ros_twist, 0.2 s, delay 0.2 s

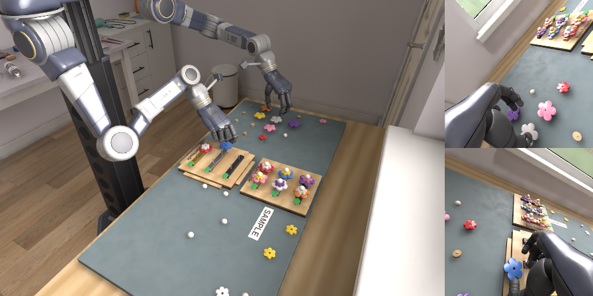R 408 77 57, 7 16 -98, 94 -35 1, 30, tips 16 16 107, 16 79 107, 6 43 74, -10 40 66, -22 39 60. L 504 300 87, 0 1 -100, -94 35 0, 48, tips 15 -15 124, 24 -78 126, 6 -78 125, -10 -41 66, -22 -39 59. Base. Camera 798 -617 614, -40 69 -60, 88 48 -3

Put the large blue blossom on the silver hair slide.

right_twist: {linear: {x: 0.005, y: -0.003, z: -0.067}, angular: {x: 0.00, y: 0.00, z: 0.00}}
right_gripper: {position: 0.019}
right_thumb: {thumb_x: 0.005, thumb_y: 0.055, thumb_z: -0.005}
right_index: {index_x: 0.006, index_y: -0.055, index_z: 0.000}
right_middle: {middle_x: 0.000, middle_y: 0.000, middle_z: 0.000}
right_ring: {ring_x: 0.000, ring_y: 0.000, ring_z: 0.000}
right_little: {little_x: 0.000, little_y: 0.000, little_z: 0.000}
left_twist: {linear: {x: 0.000, y: 0.000, z: 0.000}, angular: {x: 0.00, y: 0.00, z: 0.00}}
left_gripper: {position: 0.048}
left_thumb: {thumb_x: 0.000, thumb_y: 0.000, thumb_z: 0.000}
left_index: {index_x: 0.000, index_y: 0.000, index_z: 0.000}
left_middle: {middle_x: 0.000, middle_y: 0.000, middle_z: 0.000}
left_ring: {ring_x: 0.000, ring_y: 0.000, ring_z: 0.000}
left_little: {little_x: 0.000, little_y: 0.000, little_z: 0.000}
cmd_vel: {linear: {x: 0.000, y: 0.000}, angular: {z: 0.00}}
